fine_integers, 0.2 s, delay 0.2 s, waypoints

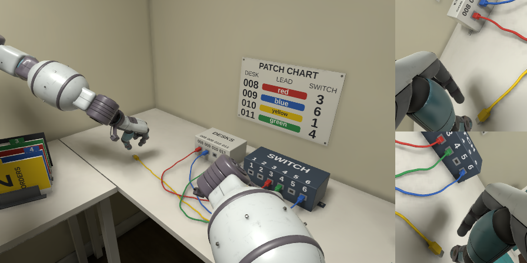R 653 -124 82, 15 -40 -90, 97 26 5, 9, tips 22 37 153, 24 79 155, 9 54 93. L 505 523 79, 0 43 -90, -100 -9 -4, 14, tips 21 -34 153, 23 -82 155, 9 -55 92. Base. Camera 246 -437 611, 45 78 -44, 87 -50 1
65341,-12434,8242,16858,21679,-3191,857,2171,3746,15334,2354,7870,15505,873,5416,9306,50469,52335,7883,-20589,18702,4190,1394,2115,-3406,15314,2331,-8193,15453,875,-5487,9241,0,0,0

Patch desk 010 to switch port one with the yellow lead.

65155,-12478,4959,16857,21680,-3193,1296,2171,3446,15334,2254,8170,15505,797,5495,9218,50470,52520,4911,-20589,18707,4196,1357,2129,-3402,15311,2326,-8209,15452,873,-5484,9248,0,2,3
